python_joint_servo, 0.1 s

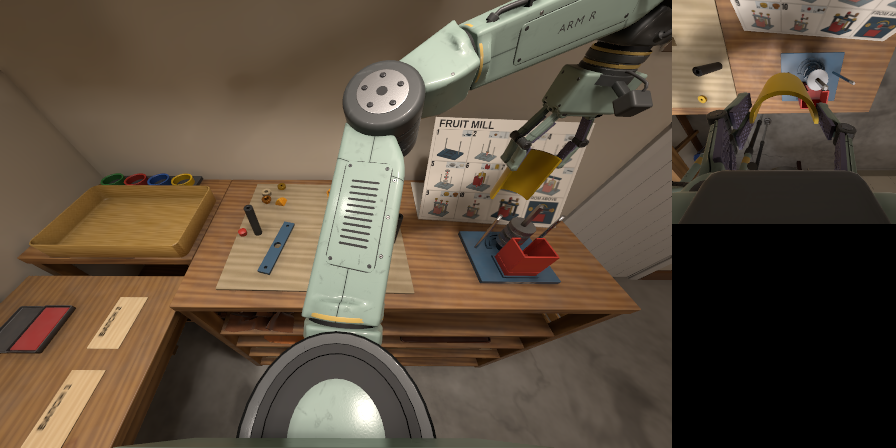R joints 5 119 79 69 -115 -110 -79, 614 -385 1097, -1 1 -100, -3 -100 -1, 80. Torso joints 612. Base. Head 0 49. Camera 235 0 1339, 66 0 -75, 0 -100 0
arm.servo_j([0.086, 2.079, 1.380, 1.206, -2.012, -1.919, -1.387])
arm.gripper.move(0.080)
torso.move(0.612)
base.move(0.000, 0.000, 0.000)
head.move(0.002, 0.848)

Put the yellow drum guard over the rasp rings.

arm.servo_j([0.278, 2.084, 1.463, 0.987, -1.964, -1.930, -1.343])
arm.gripper.move(0.070)
torso.move(0.611)
